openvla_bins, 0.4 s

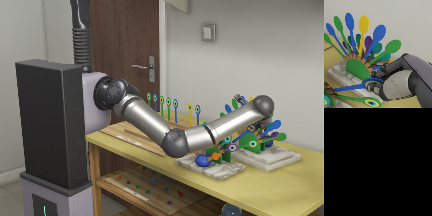R 319 71 1516, -34 63 70, 75 -27 61, 0, tips 12 35 104, 20 43 106, 5 44 105, -9 36 48. Base. Camera 660, -1 -96 -27

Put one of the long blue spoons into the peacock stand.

129 128 129 128 128 128 0 128 128 128 128 128 128 128 128 128 128 128 128 128 128 128
